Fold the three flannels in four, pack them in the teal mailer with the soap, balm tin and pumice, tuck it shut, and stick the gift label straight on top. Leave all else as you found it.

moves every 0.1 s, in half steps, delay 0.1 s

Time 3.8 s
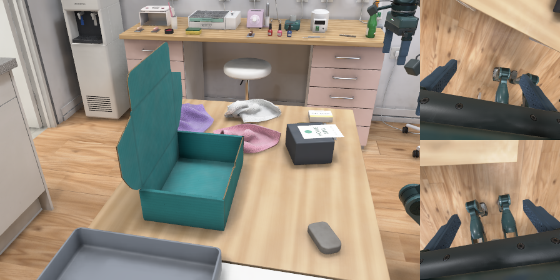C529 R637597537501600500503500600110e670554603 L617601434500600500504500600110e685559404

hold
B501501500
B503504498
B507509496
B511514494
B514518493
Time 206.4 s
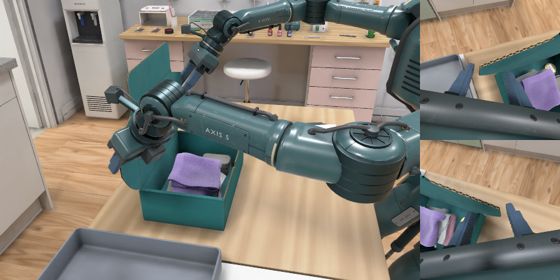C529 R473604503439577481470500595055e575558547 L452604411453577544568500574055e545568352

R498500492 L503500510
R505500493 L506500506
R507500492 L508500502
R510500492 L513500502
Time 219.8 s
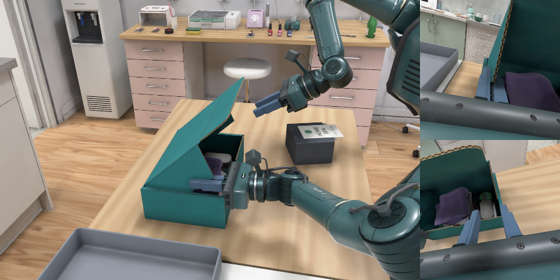C529 R525608474418554519522500597035e570533523 L484625420403507522522500597003e558592341

R512466489492500470505
R510466490493500472500
R508468489494500473500
R503466489495500475500
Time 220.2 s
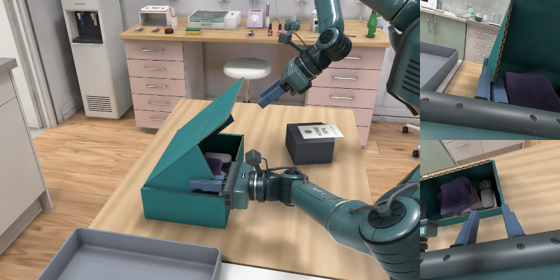C529 R528600472432571516522500598040e575526528 L484625420403507522522500597003e558592341

R498464485495500475505
R495462482494500476500
R493458479494500476500
R490456478494500473503
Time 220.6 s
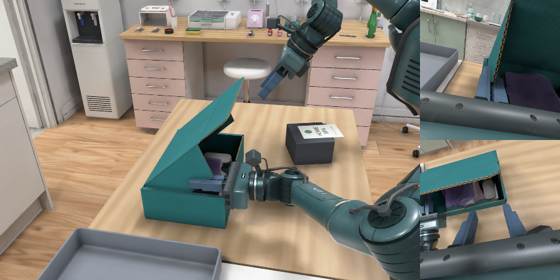C529 R528592468446583512522500598045e578524530 L484624420403507522522500597003e558592341

R486456475494500473505
R486460475495500475500
R485462476494500476503
R484466479495500478500
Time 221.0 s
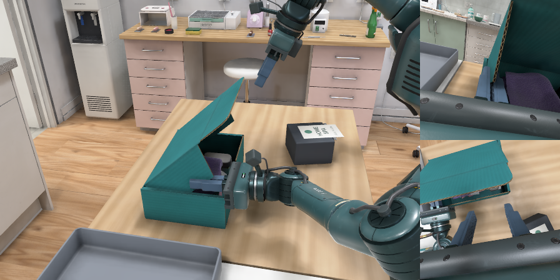C529 R525583463463592509522500598053e577523527 L484624420403507522522500597003e558592341

R483472482496500480503
R485480485497500481500
R484488491496500484500
R481496495497500486500
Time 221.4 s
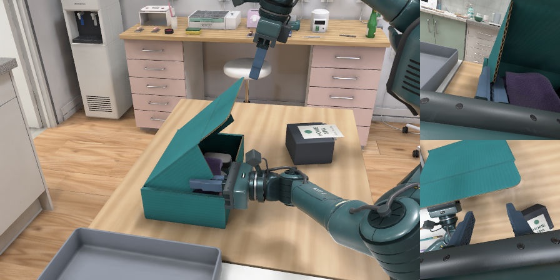C529 R521577459477597505522500598056e573525521 L484624420403507522523500597003e558592341

R479500500498500488500
R478504501499500489500
R476506502497500490500
R474508503497500490500
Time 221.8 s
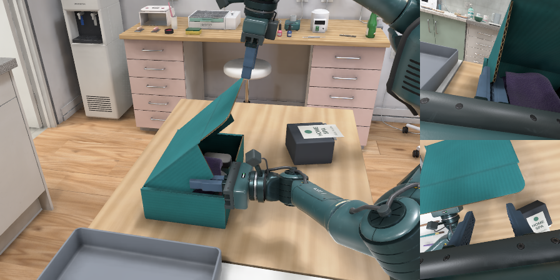C529 R516578459488599503522500598056e570529516 L484624420403507522522500597003e558592341

R475508505498500492500
R477510504499500494500
R481508503500500496500
R489504504
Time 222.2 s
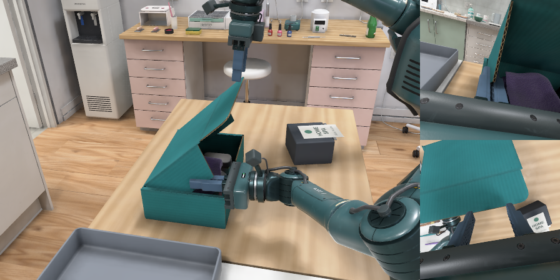C529 R512579460492600502522500598056e568532513 L484624420403507522522500597003e558592341

R496502502
hold
hold
R494510501 L498500501500500500490
R488518502
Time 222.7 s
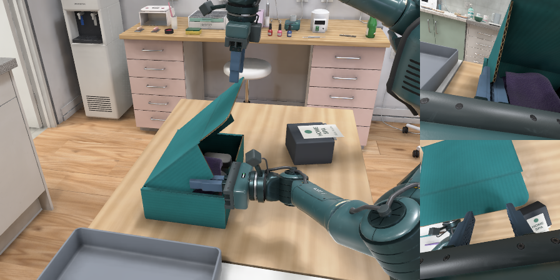C529 R511580460493600502522500598056e567533512 L484624420403507522523500597003e558592341

R486526503
R488526502
R492524502e496506497
R494520501
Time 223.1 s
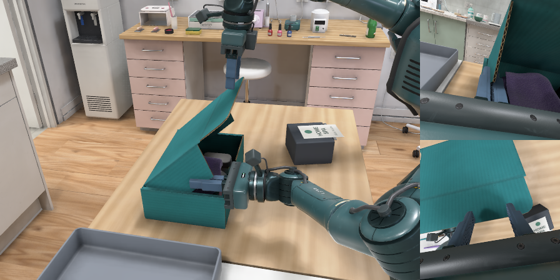C529 R508585460493600502522500598056e566536511 L484624420403507523523500597003e558592341

R500516500
R506514499
R511512499499502503500
R512512498
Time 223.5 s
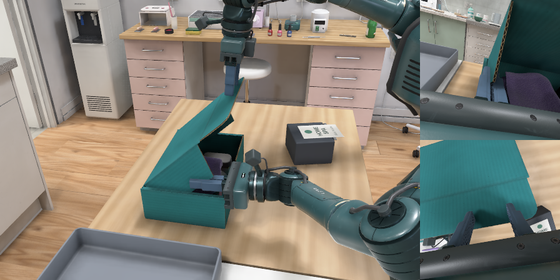C529 R508588460493600502522500598056e566536512 L484624420403507523523500597002e558592341

R512512498502500504500 L500500500
R511514496502500504500
R510516497500500504500
R510516497500500504500
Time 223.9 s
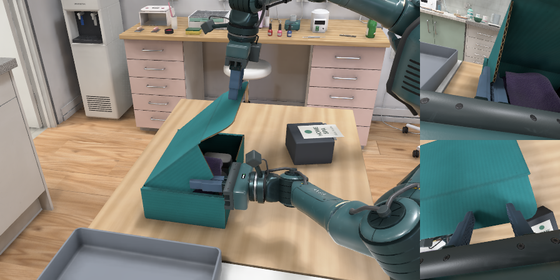C529 R511590460490599503522500597056e567536515 L484625420403506523523500597002e558592341

R510518497501500506500
R510520497501498506500
R507522496502498508500
R505524497502500508500
